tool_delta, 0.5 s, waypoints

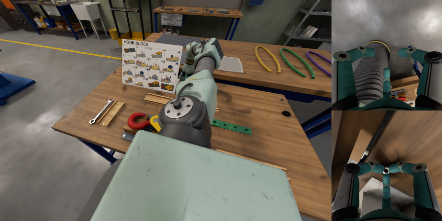R 159 527 751, -5 100 4, -18 3 -98, 12, tips 0 -15 132, 12 6 132, -12 6 132. L -494 297 -354, 0 100 0, -98 0 20, 57, tips 0 36 138, 32 -18 138, -32 -18 138. Base. Head -73 50. Camera 1352, 0 77 64, 100 0 0

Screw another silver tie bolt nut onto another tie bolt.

R536579390494505434488t500504498i493497496m507497495 L501500500500500500499t500500500i500500500m499500500 B500500500 E500500
